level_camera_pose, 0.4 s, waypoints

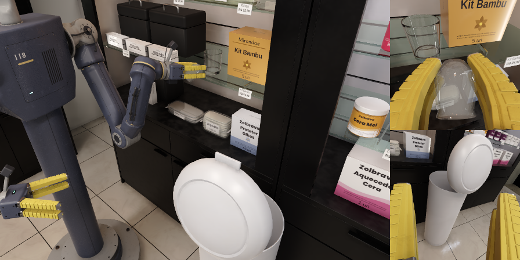R -384 600 581, 97 7 25, 26 -15 -95, 110. L 12 426 1072, 83 20 51, 54 -14 -83, 38. Camera 1586, -1 55 83, 100 2 0
R404650395597507525526485405110 L503607518583520551554486417038

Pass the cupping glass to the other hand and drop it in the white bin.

L513613495595526515520479404028
